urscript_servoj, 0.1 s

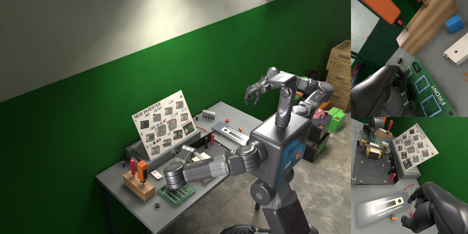R joints 92 90 -80 117 107 -66 -20, 367 -351 273, 0 0 -100, 71 71 0, 19, tips 15 23 124, 15 71 125, 6 43 74, -10 40 66, -22 39 60. L joints 67 49 -97 105 57 -108 146, 361 319 15, -18 0 -98, -2 -100 0, 29, tips 16 -16 107, 16 -77 108, 6 -43 74, -10 -40 66, -21 -39 59. Torso joints 363. Base. Camera -526 1189 1375, 58 -57 -57, -70 -71 -1
servoj([1.6133, 1.5746, -1.3928, 2.0340, 1.8731, -1.1518, -0.3415]) # right
rq_move(204) # right
set_thumb([0.015, 0.023, 0.124]) # right
set_index([0.015, 0.071, 0.125]) # right
set_middle([0.006, 0.043, 0.074]) # right
set_ring([-0.010, 0.040, 0.066]) # right
set_little([-0.022, 0.039, 0.060]) # right
servoj([1.1772, 0.8469, -1.6868, 1.8373, 0.9999, -1.8882, 2.5564]) # left
rq_move(178) # left
set_thumb([0.016, -0.016, 0.107]) # left
set_index([0.016, -0.077, 0.108]) # left
set_middle([0.006, -0.043, 0.074]) # left
set_ring([-0.010, -0.040, 0.066]) # left
set_little([-0.021, -0.039, 0.059]) # left
set_torso([0.363])
set_base([0.000, 0.000, 0.0000])

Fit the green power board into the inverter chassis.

rq_move(203) # right
set_thumb([0.014, 0.022, 0.124]) # right
set_middle([0.006, 0.044, 0.074]) # right
set_little([-0.021, 0.039, 0.060]) # right
servoj([1.1709, 0.8420, -1.6882, 1.8297, 0.9949, -1.8825, 2.5574]) # left
set_index([0.016, -0.078, 0.108]) # left
set_middle([0.006, -0.044, 0.074]) # left
set_ring([-0.010, -0.040, 0.065]) # left
set_little([-0.021, -0.039, 0.060]) # left
set_base([0.000, 0.000, -0.0006])
